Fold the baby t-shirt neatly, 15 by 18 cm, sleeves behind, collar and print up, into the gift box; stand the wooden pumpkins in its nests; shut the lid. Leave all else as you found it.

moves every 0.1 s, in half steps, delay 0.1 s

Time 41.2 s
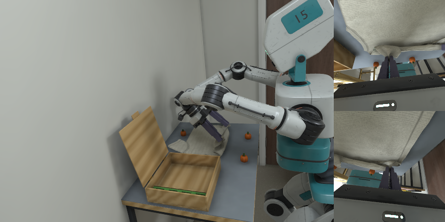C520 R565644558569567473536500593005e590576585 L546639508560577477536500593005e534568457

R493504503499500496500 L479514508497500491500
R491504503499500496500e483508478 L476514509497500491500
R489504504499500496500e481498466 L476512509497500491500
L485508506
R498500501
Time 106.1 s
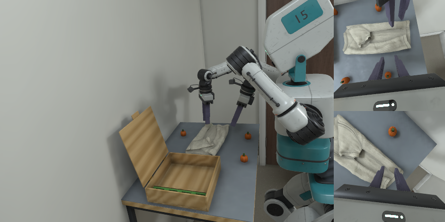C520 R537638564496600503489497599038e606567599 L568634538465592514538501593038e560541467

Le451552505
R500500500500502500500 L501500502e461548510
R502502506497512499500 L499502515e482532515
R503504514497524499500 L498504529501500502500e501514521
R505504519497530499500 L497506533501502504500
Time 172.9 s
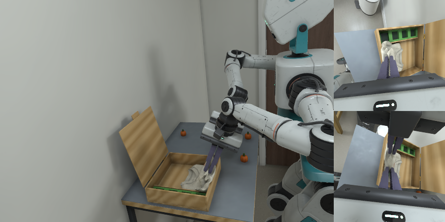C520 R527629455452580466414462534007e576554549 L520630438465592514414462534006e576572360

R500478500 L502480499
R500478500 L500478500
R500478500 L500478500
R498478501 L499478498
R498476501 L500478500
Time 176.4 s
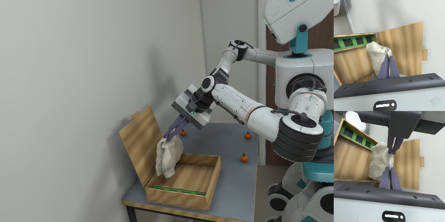C520 R493599469425562476434429526007e579543550 L485599451434571526434429526006e561567368

R485506506501500504500e499502498 L485504506e497492503
R488506507 L487504505501500504500
R491502505501500502500 L491500503
hold
L500500500
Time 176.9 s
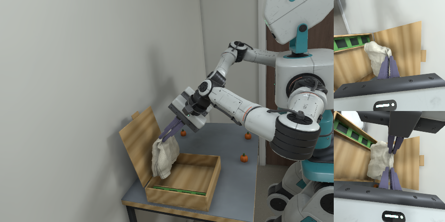C520 R489600471423559477436427525007e579544550 L481600453431568527437426525006e560566368

hold
hold
hold
hold
hold
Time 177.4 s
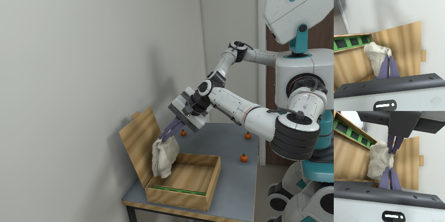C520 R489600471423559477436427525007e579544550 L481600453431568527437426525006e560566368

hold
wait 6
R499502503 L500504504
R496506508501500502500 L497508510500498500500
R496510512 L496510512
R496512512499500503500 L495512510
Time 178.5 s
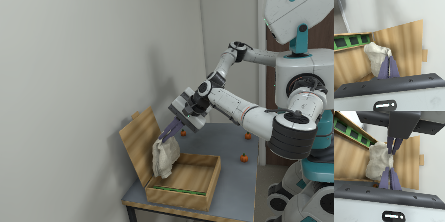C520 R489601472423559477437426524007e579545550 L481601454431568526437426524006e559566369

R495512510 L495512508501500502500
R496514508 L496512508
R498512505 L498512505
R499512503 L499512503
R501512502 L501512502
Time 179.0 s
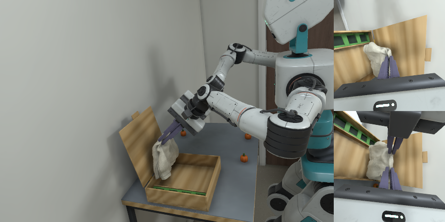C520 R488605474422558476438426525007e578547552 L480605456431567526437426524006e557566370

R501512502 L501514502
R501514502 L500514500
R500514500 L500512500
R502514499 L502512499
R502512499 L502514499
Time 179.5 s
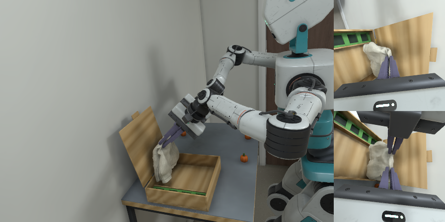C520 R488608474422558476438426525007e577549553 L480608457431567526437426524006e557567370

R503512501 L502514499
R504514499 L504514499
R506514498 L506512498
R507512497 L507512497
R506512498 L507512497
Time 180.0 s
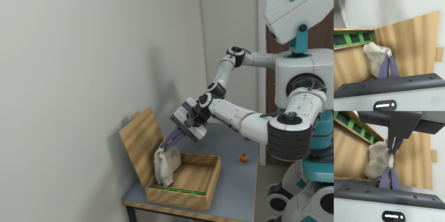C520 R489612474422558476438426525007e577551553 L481612456431567526437426524006e558568370

R507512497 L507512497
R507512497 L507512497
R507512497 L507512497
R506512498 L505512496
R506512498 L505512496
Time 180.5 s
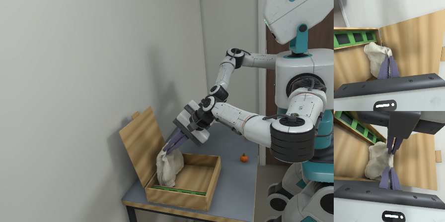C520 R491615473422558476438426525007e577553553 L483616455431567526437426524006e560568369

R507512497 L507512497
R507512495 L507512495
R507512495 L507512495
R505510496 L507512495
R503506497
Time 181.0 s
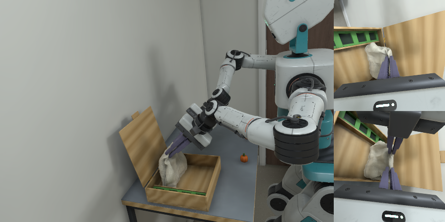C520 R493619472422558476438426525007e576555552 L485619454431567526437426524006e561569368

R502502499
hold
hold
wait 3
R507500497502500499500e502488495 L507502497
R515502494 L517504494
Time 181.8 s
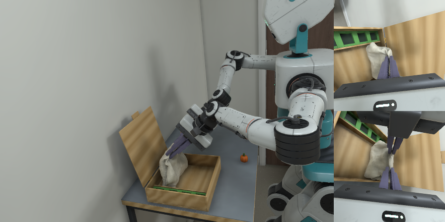C520 R493619472422558477438426525007e576555552 L485619454431567526437426524006e562569367

R516502492 L518504491499500498500
R515504494499500498500 L516504492499500496500
R515506494499500496500 L514504493499500496500
R515504494498500494500 L515504494499500496500
R516504492498500494500 L517506494498500494500
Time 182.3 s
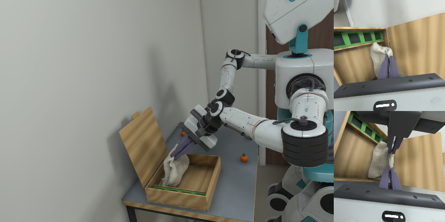C520 R498620470423560476436427525007e576554551 L490620452432569526436427525006e565570366

R517506494498500494500 L516506492498500494500
R516506492498500494500 L516506492498500494500
R515506494499500496500 L517506494498500494500
R517508494498500494500 L515506494498500494500
R517508494498500494500 L517508494498500494500
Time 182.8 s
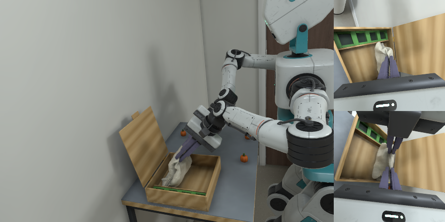C520 R502622468426563475432431526007e576554551 L495622450436573524432431526006e567570365

R516506492498500494500 L516508492498500494500
R516506492497500493500 L516508492497500493500
R516508492497500491500 L516508492497500491500
R516510492497500491500 L516508492497500491500
R518510491497500491500 L518510491497500491500
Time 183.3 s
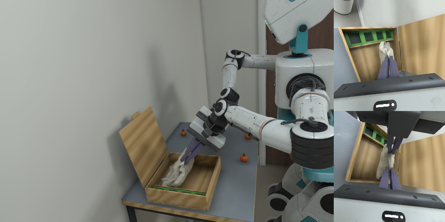C520 R507624466431567473428437528007e576554552 L499624448441578523427437528006e568570364

R518510491497498491500 L518510491497500491500
R519510493497500491500 L519510493496500489500
R517510494496500489500 L516512492496500489500
R516512492496500489500 L516512492496500489500
R516510492496500489500 L516512492496500489500
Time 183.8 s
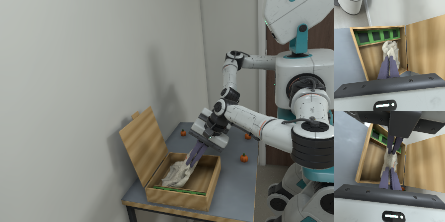C520 R512627464438573470422445530007e576555552 L504627446449584520422446530006e569570364

R517510494496500489500 L517510494496500489500
R515510494496500489500e500500500 L517510494496500489500
R515512494496500489500 L514512493494500489500
R514512493496500489500 L514512493494500489500
R514512493496500489500 L516512492496500489500
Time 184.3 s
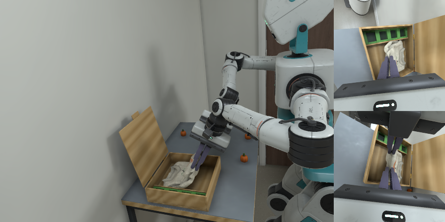C520 R516630462446578467417455532007e576556552 L509631444459590516416456532006e567570364

R517512494496500489500 L516510492496500489495
R517510494496500489500 L516512492496500489500
R515510494496500489500 L515512494496500489500
R512512493496500489500 L513512495496500489500
R511512494496500489500 L513512495496500489500
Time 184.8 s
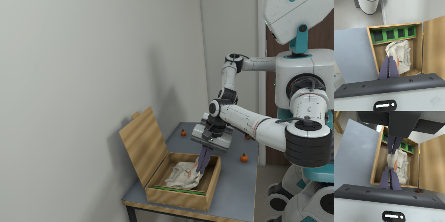C520 R520633460455582464412466534006e575559553 L513634442468594512412466534004e566570365

R511512496496500489500 L511512494496500489500
R509512497497500491500 L509512495496500489500
R507512497497500491500 L507512497497500491500
R506512498497500491500 L507512497495500491500
R506510498497500491500 L507512495495500491500
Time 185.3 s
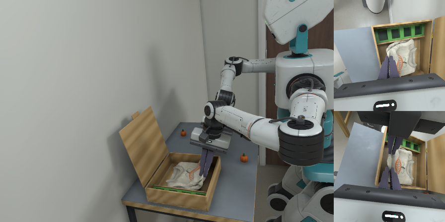C520 R523636459463584461409476535006e575563553 L516637441478597509409476535004e563569367

R506510498497500493500 L505512496497500493500
R504512499497500493500 L504512499497500493500
R504512499497500493500 L504512499497500493500
R504512499497500493500 L504512499497500493500
R504512499497500493500 L506512498497500493500
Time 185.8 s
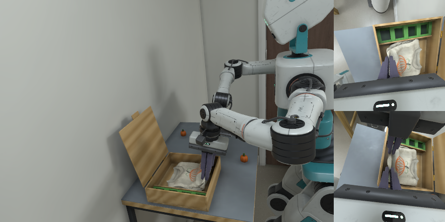C520 R524639458469586459408484535006e575566553 L517640440485599506408484536004e560569368

R502512499498500494500 L503510497497500493500
R502510499498500494500 L499510498498500494500
R500506500 L500506500499500496500
R500502500e498502501 Le497492503
Re500498500 L500500500
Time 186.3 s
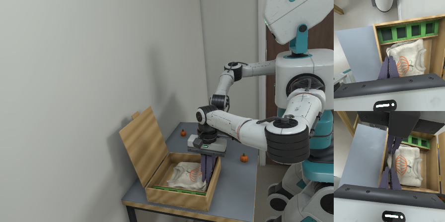C520 R524642458473586457407489536006e575569553 L517643440491599504407490536004e558570370

hold
hold
hold
L500498500500500500510
L498500501499500498500
hold
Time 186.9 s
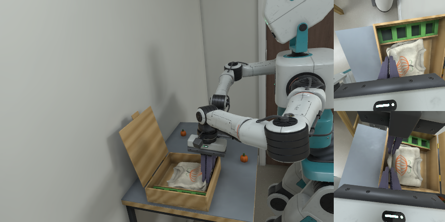C520 R525642458473586457407489536006e575569553 L517643440490599504407489536004e557569370

L498500501499500498512
hold
L498500501
hold
hold
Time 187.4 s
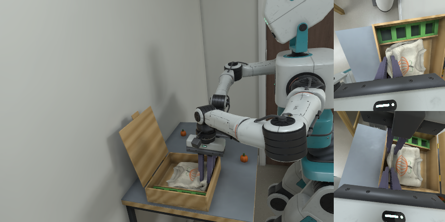C520 R525642458473586457407489536006e575569553 L517643440492600504407491536016e557569371

L500494500
L499486498499502498500
L499478498499504498500
L499472498499506498500
L501468497497506497500
L500468496497508497503
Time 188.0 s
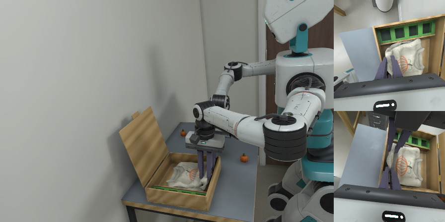C520 R525642458473586457407489535006e575569553 L517638440493600503408492539016e557568371

L500472496499510498500
L500478496499510498505
L500486494499512498500
L498490494499514498506
L497492491499518496500
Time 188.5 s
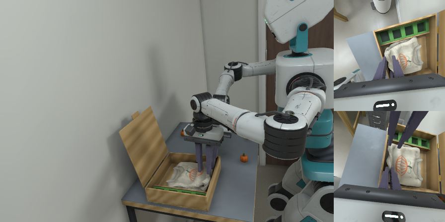C520 R525642458473586457407489536006e575569553 L517631438495600503412495547021e556567371

L495492487499522496508
L494494485497526499500
L494494483497528499509
L493494481497530499500
L493496481499530498509
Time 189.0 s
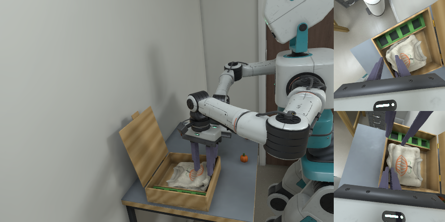C520 R525642458473586457407489536006e575569553 L516629435498600502425497566044e557567370

L493496481499532498500
L492496479497534499507
L493498481497532499500
L494498483498532501506
L494498483500530500500
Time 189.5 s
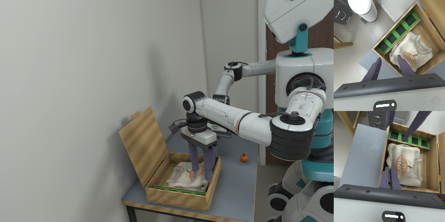C520 R525642458473586457407489536006e575569553 L514628429500600500448500586060e559567369

L494498485500528500503
L495500487500528500500
L495502487500530500504
L497502486500530500500
L497502486498530501503
